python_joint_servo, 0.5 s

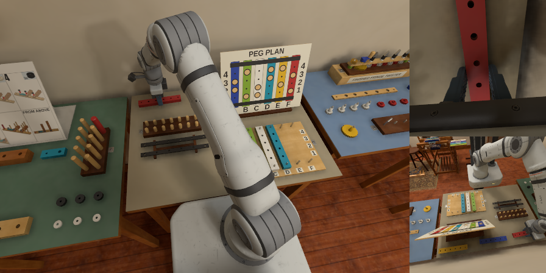R joints -21 52 80 -1 45 -70, 667 235 4, 6 1 -100, 100 4 6, 30. Torso joints 468. Base. Camera -6 138 675, 55 -9 -83, -16 -99 0
arm.servo_j([-0.374, 0.900, 1.400, -0.018, 0.783, -1.222])
arm.gripper.move(0.030)
torso.move(0.468)
base.move(0.000, 0.000, 0.000)

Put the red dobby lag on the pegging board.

arm.servo_j([-0.372, 0.866, 1.408, -0.017, 0.808, -1.224])
arm.gripper.move(0.018)
